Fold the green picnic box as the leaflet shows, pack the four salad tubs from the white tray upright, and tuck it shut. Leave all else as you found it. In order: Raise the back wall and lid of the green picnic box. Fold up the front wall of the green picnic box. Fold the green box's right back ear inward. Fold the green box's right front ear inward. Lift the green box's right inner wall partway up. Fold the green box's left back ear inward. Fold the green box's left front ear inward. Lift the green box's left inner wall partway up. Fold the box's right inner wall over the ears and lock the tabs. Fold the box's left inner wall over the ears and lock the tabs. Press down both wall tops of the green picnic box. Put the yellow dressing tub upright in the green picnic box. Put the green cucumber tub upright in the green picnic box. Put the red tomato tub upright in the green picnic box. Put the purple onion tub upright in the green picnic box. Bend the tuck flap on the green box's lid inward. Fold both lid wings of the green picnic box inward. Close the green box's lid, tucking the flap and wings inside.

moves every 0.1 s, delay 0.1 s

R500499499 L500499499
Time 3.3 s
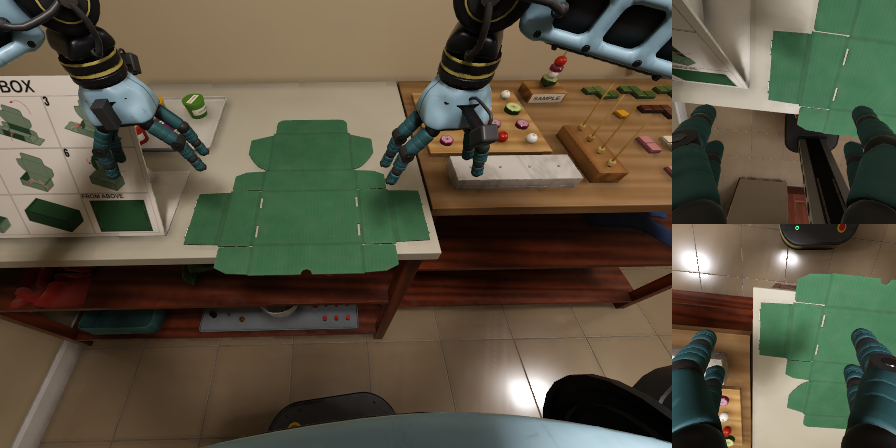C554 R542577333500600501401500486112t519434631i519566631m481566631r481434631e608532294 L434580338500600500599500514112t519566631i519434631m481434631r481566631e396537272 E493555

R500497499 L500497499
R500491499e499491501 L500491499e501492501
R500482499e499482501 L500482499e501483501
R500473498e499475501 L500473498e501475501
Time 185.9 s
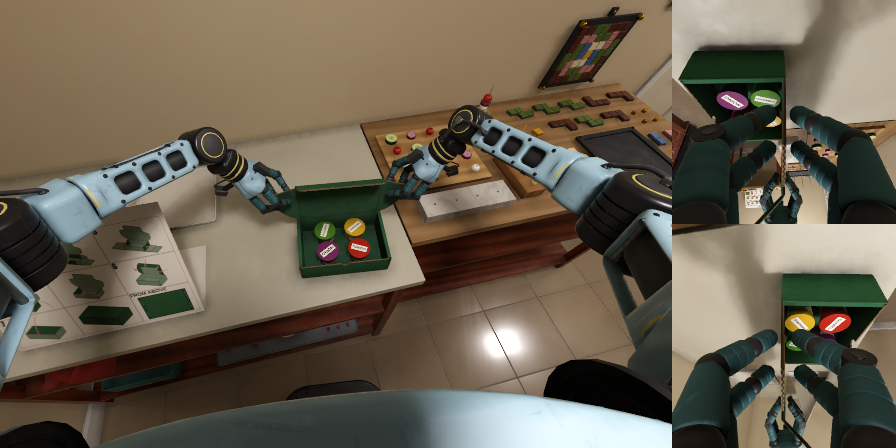C557 R543642367447585498512505401009t519488631i519513631m481517630r481484631e597573299 L472642359552585511487495599009t518511631i519487631m481486631r481513631e413571285 E494557

Rt500505500i500495500m500496500r500504500 Lt500495500i500505500m500504500r500495500
Rt500505500i500495500r500504500 L500499498t500495500i500505500m500504500r500495500
R499499497500502500500t500499500i500495500m500496501r500504501 L500499497500498499500t500498500i500505500m500505500r500495500
R499499496500506500500i500499500m500496501r500504501 L500499496500494499500t500500499i500500499r500495500
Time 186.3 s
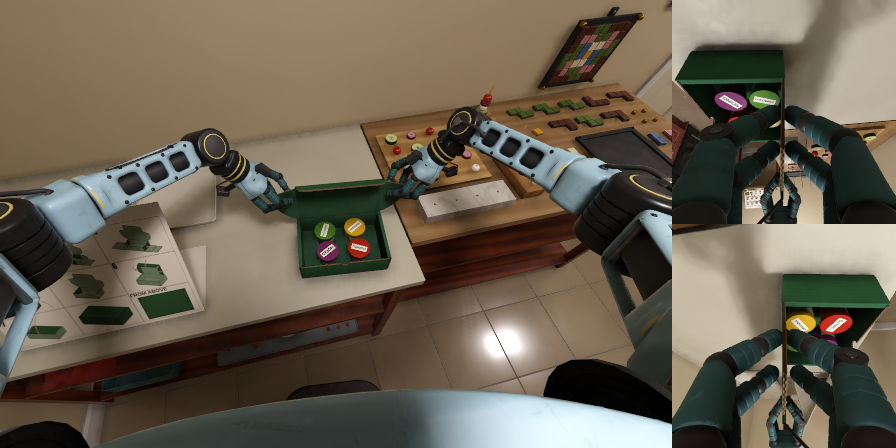C557 R543642368447585499512506401000t519492631i519509631m481513631r481488631e597574299 L473642359552585512487495599000t518507632i519491632m481490631r481508631e414572286 E494557

R500500493500513501500i500500499m500496500r500505500 L501500494500487499500t500494497i500508496m500506497r500494497e490495496
R500500491500521501500m500495500r500506500 L502500491500480499500t500484492i500521488m500519489r500480488
R499500488499528502500m500495500r500501500 L503500489500472499500t500476486i500533479m500531479r500469478
R498501486499533502500t500501500i500499500m500499500r500502499e527491482 L505500487500467498500t500474483i500535474m500535474r500467475
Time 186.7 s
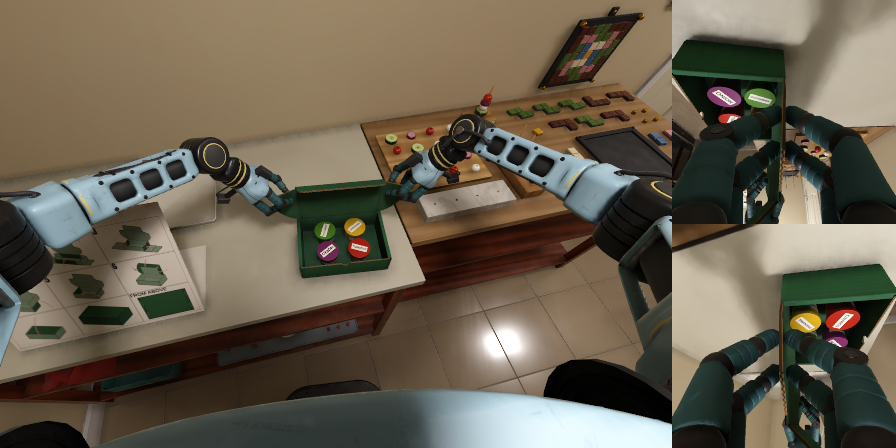C557 R543642366447585508495506400003t519490631i519508631m481509631r481492632e602573296 L473643358550584520471495595000t518506631i519493631m481491631r481505630e410570284 E494557

R497501485500536502500t500511495i500485493m500486493r500516492 L506500486500464498500t501475484i500535475r500469476
R495501485500537502500t500521489i500472484m500473483r500529482 L508499486500463497500i500534475m500535475
R494501485500537502500t500526484i500467476m500465474r500535474 L510499488500462497500
R492500486499537503500i500469477m500465474 L511499489500462497500
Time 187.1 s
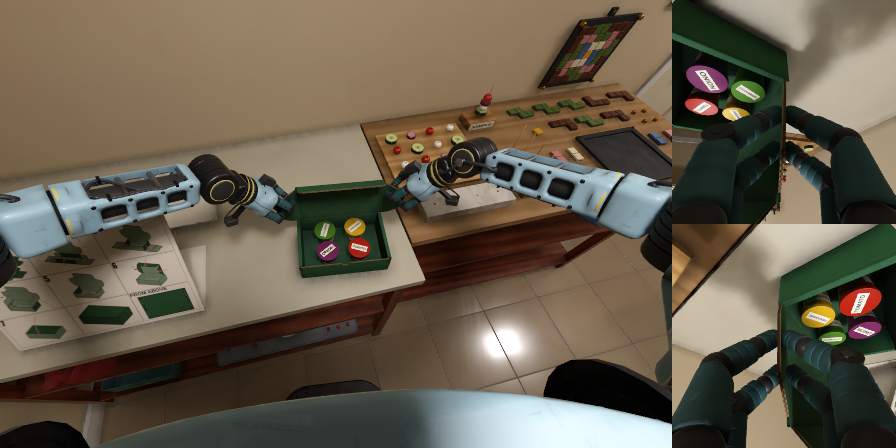C557 R542643363453584529455505411000t518491631i519504629m481507631r481494631e611570290 L475643354539584539435495576000t519506631i519493630m481492630r481504630e405566282 E494557

R490500487499538503500i500470477m500466474 L512499491501462497500
R489500489500538503500 L513499493501462497500
R488500491500538502500 L514499495501462497500
R487499493501538502500 L514499496501462498500
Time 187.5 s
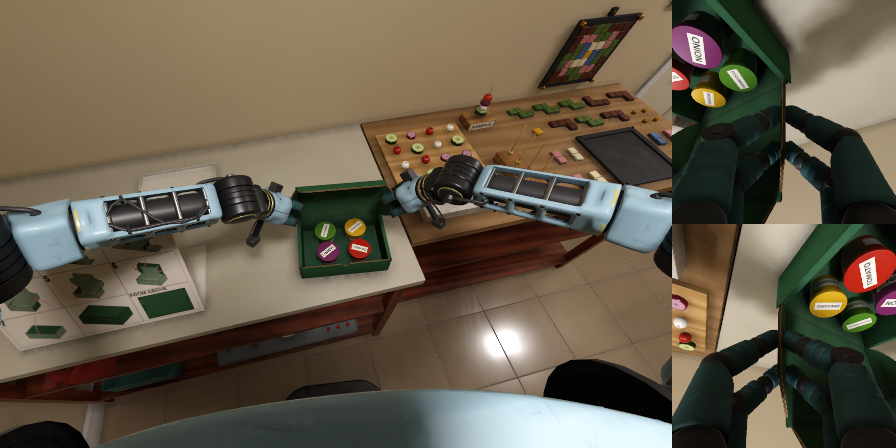C557 R540643359467583546421503438000t518491630i519504629m481507630r481494631e613570288 L478643352521583552409497541000t519506631i519493630m481492630r481504630e406570282 E494557

R485499494501538502500 L514499497501461498500
R485499495501538502500 L514498498501462498500
R485499496501536502500 L514498499501464498500
R486499497500532502500 L512499499501468498500
